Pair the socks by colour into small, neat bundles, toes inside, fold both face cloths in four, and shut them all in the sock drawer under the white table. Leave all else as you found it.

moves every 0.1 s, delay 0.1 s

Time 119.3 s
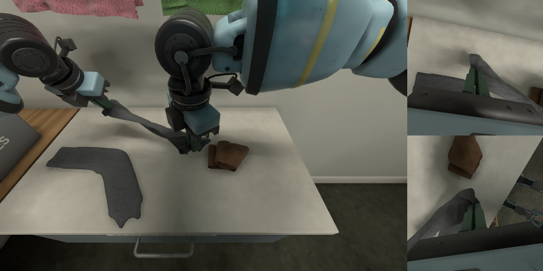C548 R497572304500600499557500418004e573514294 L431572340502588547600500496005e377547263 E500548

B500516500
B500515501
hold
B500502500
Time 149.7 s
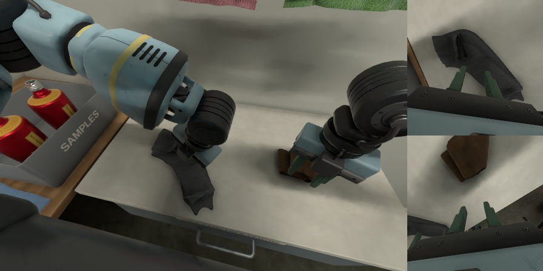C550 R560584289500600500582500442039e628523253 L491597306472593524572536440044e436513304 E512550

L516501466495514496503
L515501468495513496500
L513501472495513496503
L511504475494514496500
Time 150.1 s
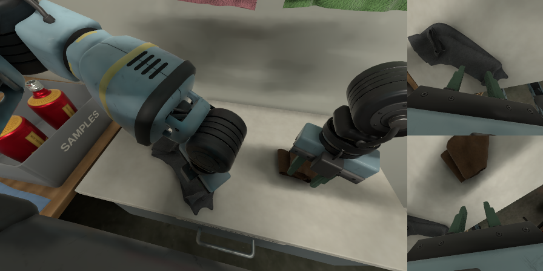C550 R560584289500600500582500442039e628523253 L498598292483596521559527424050e440514304 E512550

L509508479494513496500e502506502
L507514484494512497500e502509503
L505517488495510498500
L503515492497507498500
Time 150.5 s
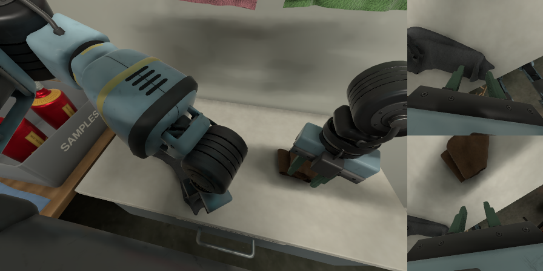C550 R560584289500600500582500442039e628523253 L502602283491598515545517412050e442517305 E512550

L501511495498505498503
L500505498
hold
hold
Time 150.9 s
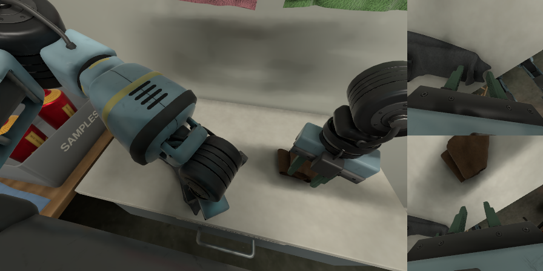C550 R560584289500600500582500442039e628523253 L502606281494599513540514409053e442520306 E512550

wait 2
L500502500
L499503501
L498504501
L498504500
L498504500
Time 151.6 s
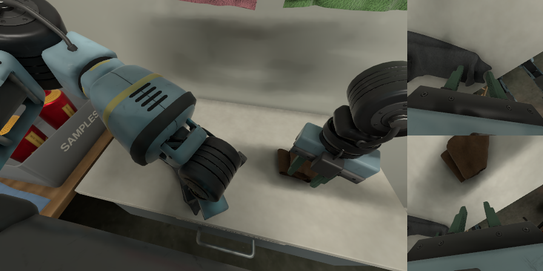C550 R560584289500600500582500442039e628523253 L502607282494599513540514409053e441521306 E512550

L498504501
hold
hold
hold
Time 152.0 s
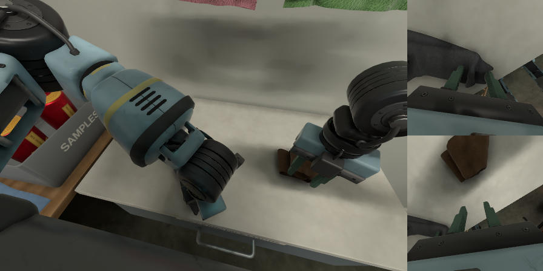C550 R560584289500600500582500442039e628523253 L501608282494599513540514409053e441522306 E512550

L500500500
L500501500
L500503500
L500503500
L500503500
L500503500
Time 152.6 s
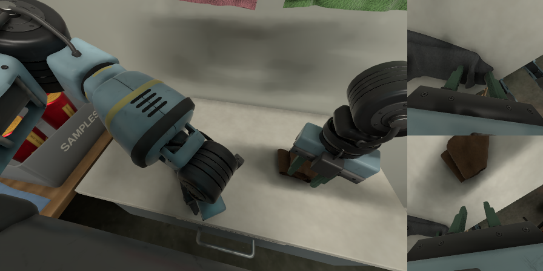C550 R560584289500600500582500442039e628523253 L501609282494599513540514409053e441523307 E512550

L499503501
L499503501
L499503501500500501492
L498503503
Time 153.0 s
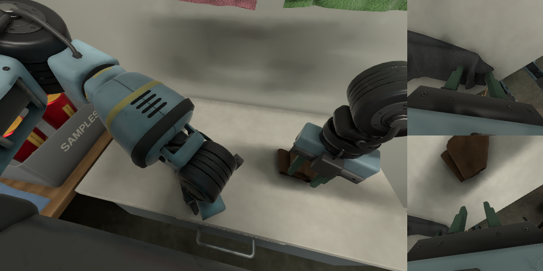C549 R560584289500600500582500442039e628523253 L501610282495599513540514409053e441523307 E512550

L498503504500500501489
L497502505
L497502505500500500492
L498502505
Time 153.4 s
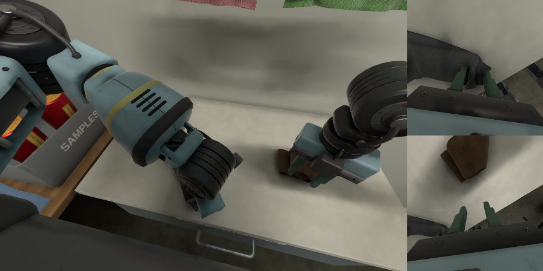C550 R560584289500600500582500442039e628523253 L501610283494599512539513409038e440524307 E512550

L498502504500500501490
L498502505500500501490
L498502505500500500493
L498502505
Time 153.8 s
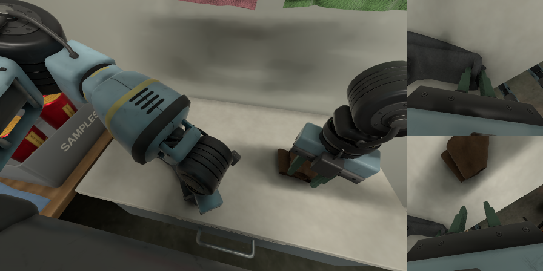C550 R560584289500600500582500442039e628523253 L500610285494599512539513409020e438524307 E512550

L498502504501500500494
L498502504
L498502503
hold
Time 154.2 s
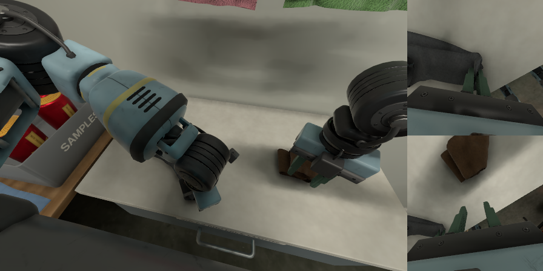C550 R560584289500600500582500442039e628523253 L499610286495599513539514409008e437524307 E512550

hold
L499503501
hold
hold
hold
L500502501
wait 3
L499503500
hold
hold
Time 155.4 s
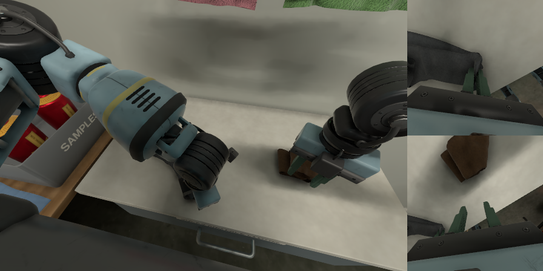C550 R560584289500600500582500442039e628523253 L499610287495599513539514409008e437524307 E512550

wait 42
L499500501498500500500
L499497501
L499493502497499499500
L498488503496499498500
